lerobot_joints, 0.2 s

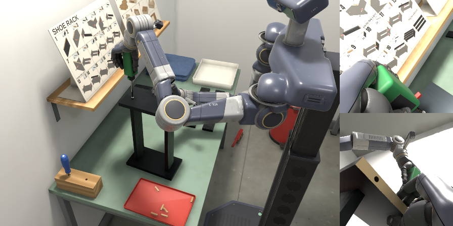R joints 15 14 -31 78 142 -58 -118, 498 38 370, 44 90 0, -1 0 100, 9, tips 14 33 124, 21 57 125, 2 58 125, -14 58 121, -29 57 109. L joints 25 97 -54 68 78 -88 14, 596 86 530, -2 -8 -100, -87 49 -2, 35, tips 20 -22 124, 23 -74 126, 5 -70 125, -11 -63 120, -28 -68 109. Torso joints 710. Base. Camera 153 1005 1093, 23 -75 -62, -96 -30 0
{"right_j1.pos": 15.0, "right_j2.pos": 13.9, "right_j3.pos": -30.7, "right_j4.pos": 78.3, "right_j5.pos": 142.1, "right_j6.pos": -58.4, "right_j7.pos": -118.3, "right_grip.pos": 10, "right_thumb_x.pos": 13.8, "right_thumb_y.pos": 33.3, "right_thumb_z.pos": 123.8, "right_index_x.pos": 20.9, "right_index_y.pos": 57.4, "right_index_z.pos": 125.1, "right_middle_x.pos": 2.3, "right_middle_y.pos": 57.6, "right_middle_z.pos": 124.7, "right_ring_x.pos": -14.3, "right_ring_y.pos": 58.1, "right_ring_z.pos": 121.5, "right_little_x.pos": -28.8, "right_little_y.pos": 56.8, "right_little_z.pos": 109.4, "left_j1.pos": 25.0, "left_j2.pos": 97.0, "left_j3.pos": -54.2, "left_j4.pos": 68.5, "left_j5.pos": 77.8, "left_j6.pos": -87.6, "left_j7.pos": 13.7, "left_grip.pos": 37, "left_thumb_x.pos": 19.6, "left_thumb_y.pos": -21.9, "left_thumb_z.pos": 124.0, "left_index_x.pos": 23.1, "left_index_y.pos": -74.1, "left_index_z.pos": 125.6, "left_middle_x.pos": 5.1, "left_middle_y.pos": -70.4, "left_middle_z.pos": 124.8, "left_ring_x.pos": -11.3, "left_ring_y.pos": -62.8, "left_ring_z.pos": 120.4, "left_little_x.pos": -27.6, "left_little_y.pos": -68.1, "left_little_z.pos": 109.3, "t1.pos": 710.3, "forward.pos": 0.0, "left.pos": 0.0, "turn_left.pos": 0.0}

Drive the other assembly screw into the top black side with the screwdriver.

{"right_j1.pos": 14.9, "right_j2.pos": 14.0, "right_j3.pos": -30.8, "right_j4.pos": 78.0, "right_j5.pos": 142.4, "right_j6.pos": -58.4, "right_j7.pos": -117.7, "right_grip.pos": 0, "right_thumb_x.pos": 20.4, "right_thumb_y.pos": 79.8, "right_thumb_z.pos": 95.7, "right_index_x.pos": 19.2, "right_index_y.pos": 31.5, "right_index_z.pos": 111.2, "right_middle_x.pos": 4.7, "right_middle_y.pos": 42.2, "right_middle_z.pos": 116.8, "right_ring_x.pos": -13.0, "right_ring_y.pos": 53.9, "right_ring_z.pos": 120.1, "right_little_x.pos": -27.6, "right_little_y.pos": 51.3, "right_little_z.pos": 107.7, "left_j1.pos": 25.1, "left_j2.pos": 95.9, "left_j3.pos": -54.2, "left_j4.pos": 68.3, "left_j5.pos": 78.5, "left_j6.pos": -87.3, "left_j7.pos": 11.6, "left_grip.pos": 21, "left_thumb_x.pos": 13.6, "left_thumb_y.pos": -70.0, "left_thumb_z.pos": 101.0, "left_index_x.pos": 20.2, "left_index_y.pos": -40.6, "left_index_z.pos": 112.7, "left_middle_x.pos": 5.2, "left_middle_y.pos": -56.6, "left_middle_z.pos": 119.5, "left_ring_x.pos": -10.7, "left_ring_y.pos": -60.7, "left_ring_z.pos": 119.8, "left_little_x.pos": -27.6, "left_little_y.pos": -68.0, "left_little_z.pos": 109.3, "t1.pos": 709.8, "forward.pos": 0.1, "left.pos": 0.1, "turn_left.pos": 0.0}
